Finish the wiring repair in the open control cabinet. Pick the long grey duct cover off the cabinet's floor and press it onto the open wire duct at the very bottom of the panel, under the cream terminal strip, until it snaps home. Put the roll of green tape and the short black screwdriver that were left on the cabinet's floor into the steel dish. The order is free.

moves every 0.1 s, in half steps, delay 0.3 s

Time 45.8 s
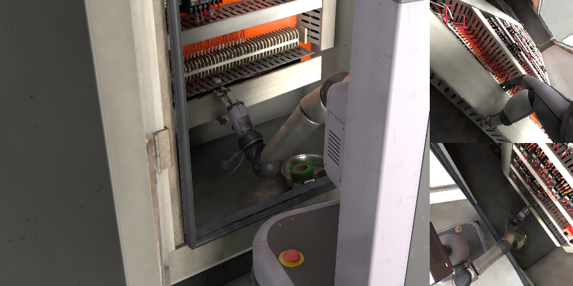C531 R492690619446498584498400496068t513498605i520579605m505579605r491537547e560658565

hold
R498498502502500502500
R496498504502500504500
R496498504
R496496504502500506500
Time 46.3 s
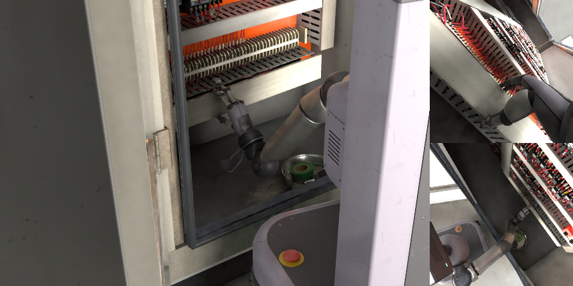C531 R492690619447497584498400495068t513498605i520579605m505579605r491537547e560657565

hold
R498496502500500506500
R498494500
R498492500500502502500
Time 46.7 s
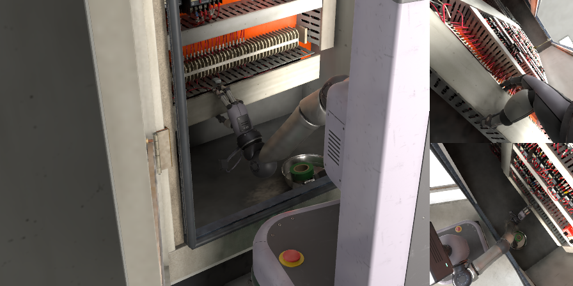C531 R491690620447495584500400494068t513498605i520579605m505579605r491537547e559660564

R498490500502504500500
R498488500502506500500
R498488500500504500500t503529499
R498488500498504498500
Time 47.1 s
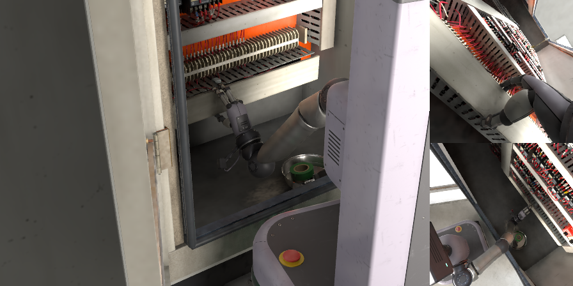C531 R491689620447493585503400494068t513498605i520579605m505579605r491537547e559661564

R498492502496502496500
R500494502494502496500
R500496500494500494500
R502498498494500494500
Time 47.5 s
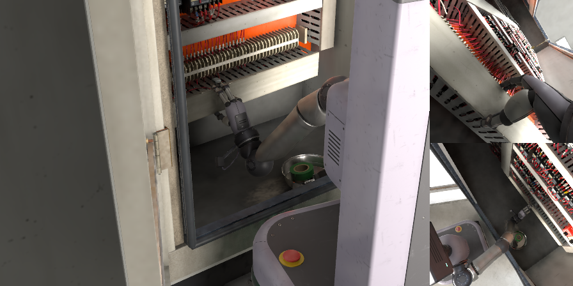C531 R491688620449493586502400493068t513498605i520579605m505579605r491537547e558659564

hold
hold
hold
hold
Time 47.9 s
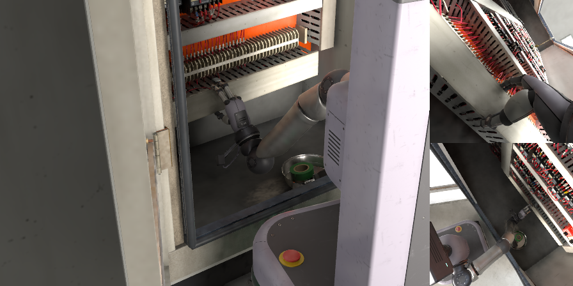C531 R491687621450498586499400497068t513498605i520579605m505579605r491537547e559656566

R498498496
R494498494
R490498492
R490498492
R492498494
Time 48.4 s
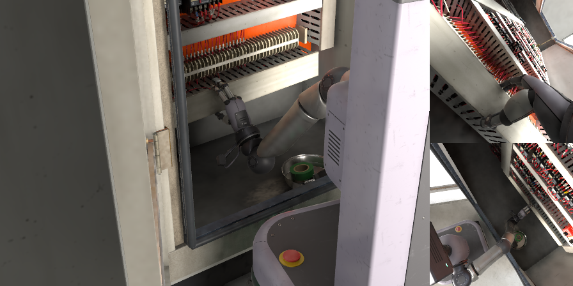C531 R491688620450499586498400498068t513498605i520579605m505579605r491537547e559655566

hold
R496498498
R496498500
R494498502
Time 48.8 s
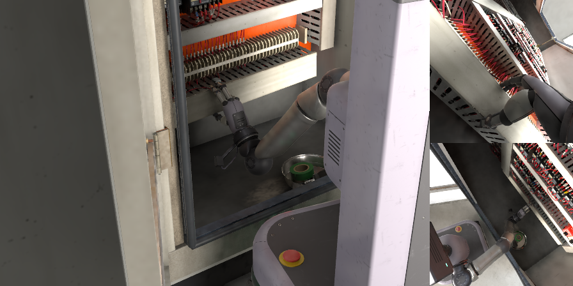C531 R489688619450499586498400498068t513498605i520579605m505579605r491537547e558656565

hold
hold
hold
R496498502t502522500i500489501m499491500
R498498502t501507501i500496500m500497500
